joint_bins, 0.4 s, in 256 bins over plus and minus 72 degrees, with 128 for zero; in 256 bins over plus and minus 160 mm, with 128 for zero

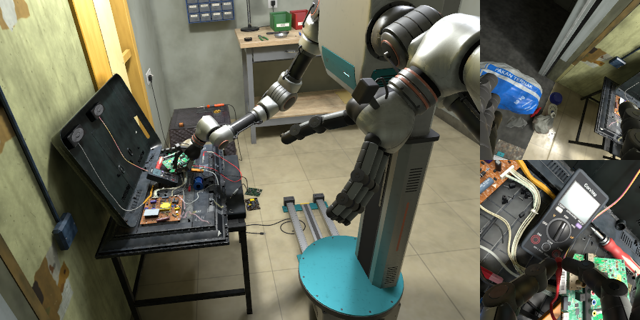R joints 20 19 -39 72 -3 -47 92, 683 -280 118, 65 -6 -76, 48 -74 47, 4, tips 0 -12 145, 23 96 135, 0 9 147, -23 91 138. L joints -28 50 75 123 -98 90 -71, 373 561 588, 75 -2 -66, 26 -91 33, 126, tips 0 76 145, 23 -74 147, 0 -74 147, -23 -74 147. Torso joints 754. Base. Camera 509 953 855, -6 -86 -51, -99 12 -7

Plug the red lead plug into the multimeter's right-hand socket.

130 127 130 123 136 132 127 0 128 128 128 128 128 128 128 128 128 128 128 128 128 128 128 128 128 128 128 255 128 128 128 128 128 128 128 128 128 128 128 128 128 128 128 128
